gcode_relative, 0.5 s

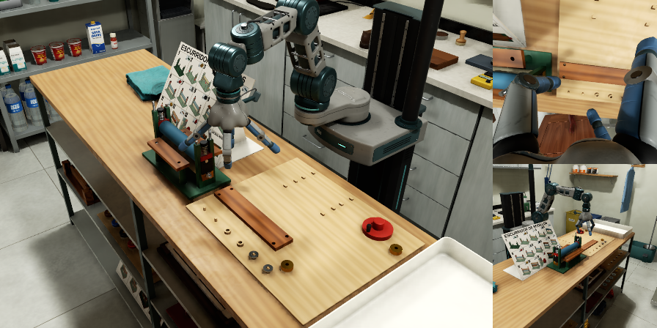R 618 93 180, 1 0 -100, 62 79 0, 74, tips 0 -47 157, 124 0 138, 0 47 157, -124 0 138. Base. Camera 1209 986 875, -48 -67 -56, -81 59 0

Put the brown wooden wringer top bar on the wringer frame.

G91 G1 X-5.6 Y59.8 Z-60.1 A0.1 B0.5 C-40.1 S74.4
